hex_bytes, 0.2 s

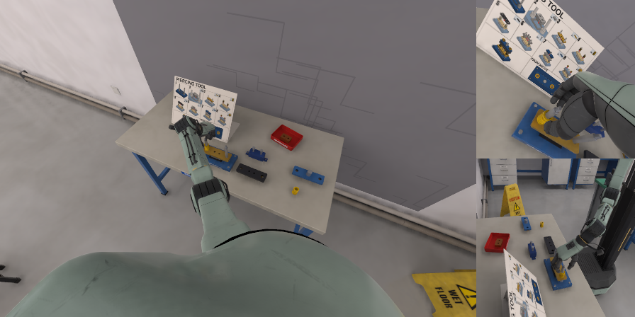R -175 782 686, 1 100 1, 43 -2 90, 42, tips 20 25 149, 31 87 150, 8 87 150, -13 50 73. Base. Camera 1713, 0 81 59, 100 0 0

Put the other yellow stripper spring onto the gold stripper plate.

7A88095EC800800800A108008008008008008008008008008007F182F800800800
